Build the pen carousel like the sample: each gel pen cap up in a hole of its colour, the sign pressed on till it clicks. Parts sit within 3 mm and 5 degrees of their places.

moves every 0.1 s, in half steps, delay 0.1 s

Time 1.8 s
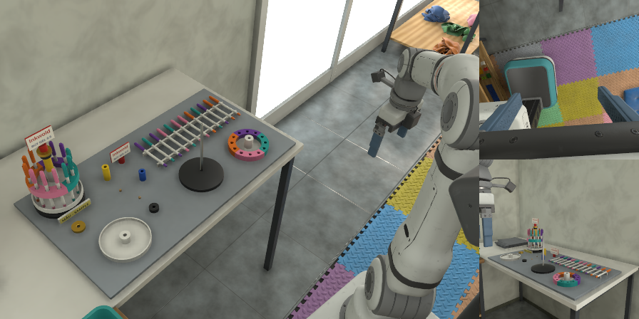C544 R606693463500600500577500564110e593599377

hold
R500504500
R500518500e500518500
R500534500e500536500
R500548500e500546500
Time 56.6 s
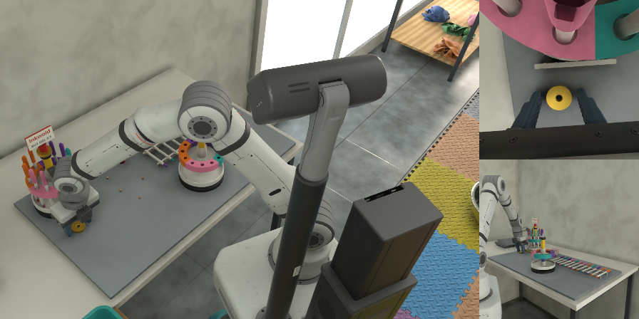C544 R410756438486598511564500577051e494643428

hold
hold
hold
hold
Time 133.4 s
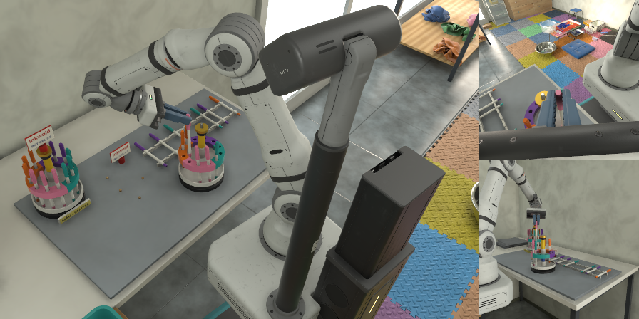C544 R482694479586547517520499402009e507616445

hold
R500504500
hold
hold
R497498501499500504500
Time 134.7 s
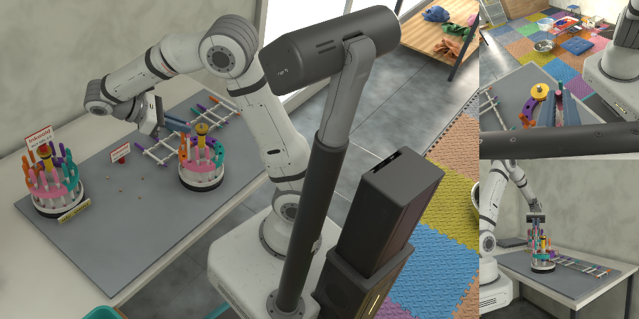C544 R481700479586549516519500402009e504617446

R500526500
R500554500
R500570500
R500568500
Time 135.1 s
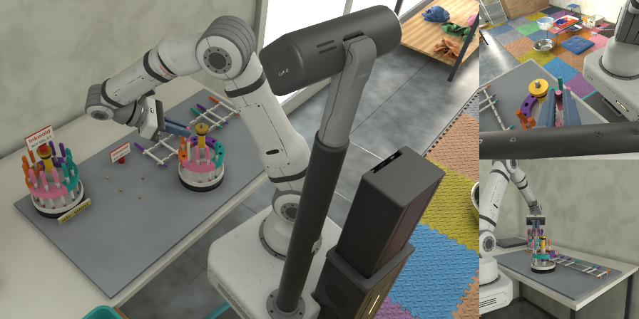C544 R481707479586549516519500402009e500620447

R500554500
R500538500
hold
R501506498
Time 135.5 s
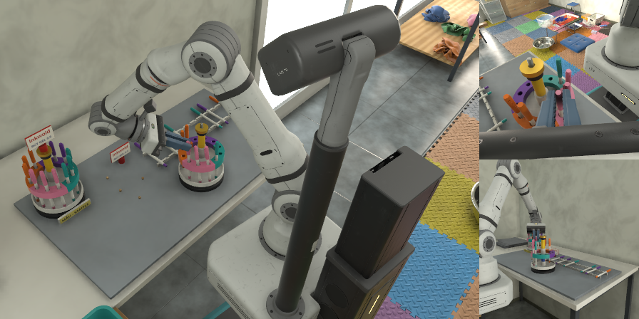C544 R481717479586549516519500402009e495623449

R500500500
hold
R500498500500500500507
hold
hold
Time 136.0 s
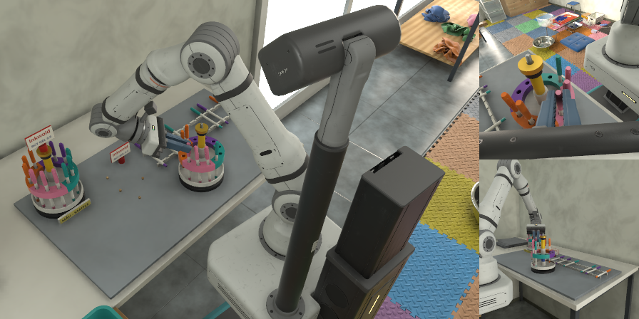C544 R481717479586549516519500402009e496623449

R500500500
hold
hold
hold
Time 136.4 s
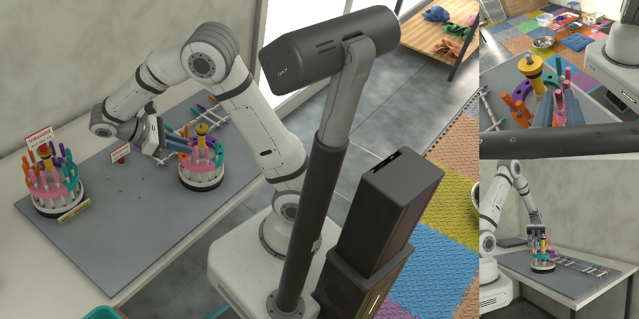C544 R481717479586549516519500402016e495623449

hold
hold
hold
hold
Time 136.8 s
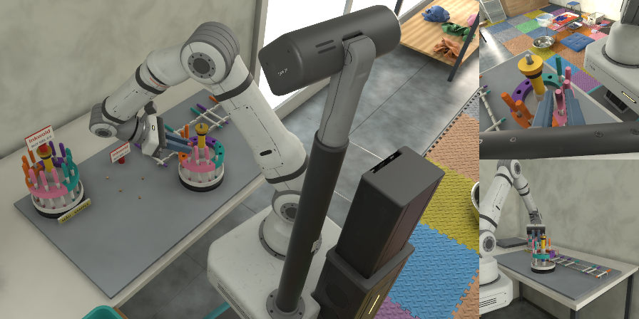C544 R481717479586549516519500402016e495623449

hold
R476486496
R457476492499500502506
R450476495493494503500
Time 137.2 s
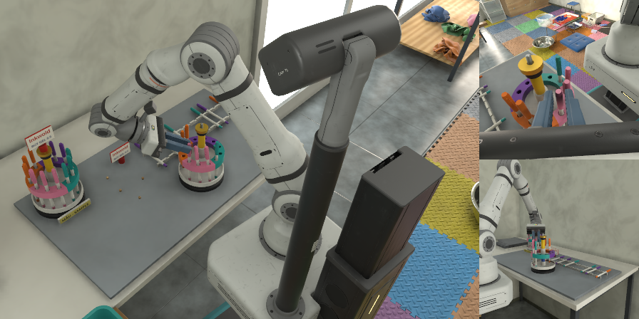C544 R480716479586549516519500402016e495624448

R462484503485486504500
R469494513479478505500
R474502524474474506500
R479510531471474507500
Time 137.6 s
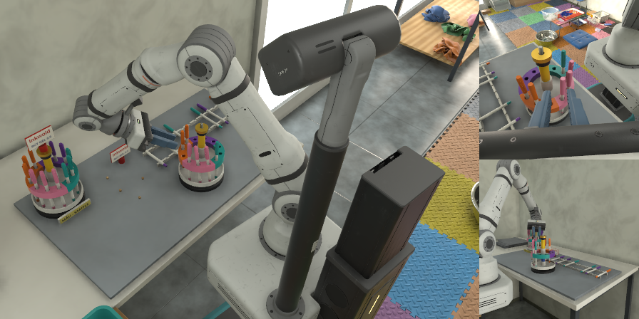C544 R470713480582554520530490405022e494624448

R484514535473474508500
R487516537473474508500
R487518537473472508500
R489520538472472510500
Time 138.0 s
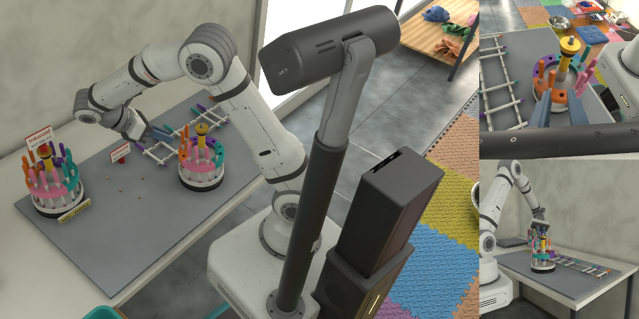C544 R467716486576561523546475415022e495624449

R489520538473474508500
R491520538473474508500
R490522539473474508500
R491520538473472508500
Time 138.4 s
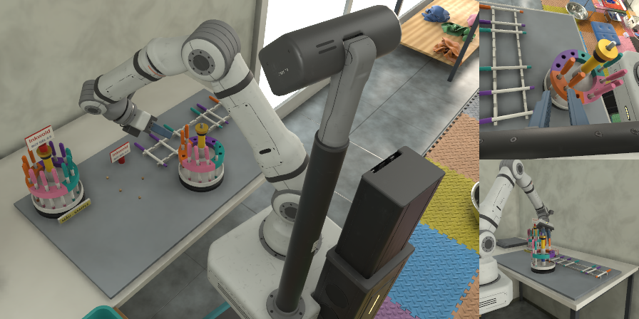C544 R465721495567571523564461434022e496624453

R491520538473472508500
R491522538473474508500
R493522539473474508500
R494522537470474509500
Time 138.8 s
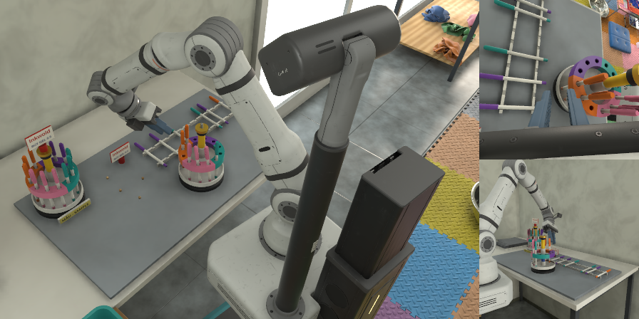C544 R463724502559578521576454454022e497624457

R494522537471472507500
R494522537473474508500
R493522536473474508500
R494522537473474508500
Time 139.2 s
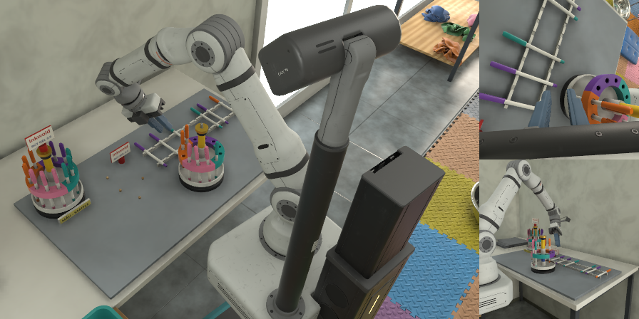C544 R462729510552584515585452479022e498626462

R494522537473472508500
R495522535473472508500
R496520534472474510500
R498522535473474508500
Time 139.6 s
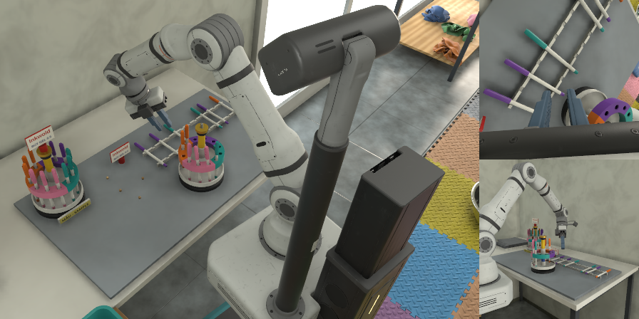C544 R460734517545589506589455506022e498629469

R497522537473474508500
R496520534473472508500
R496520534473472508500
R496520534473474508500
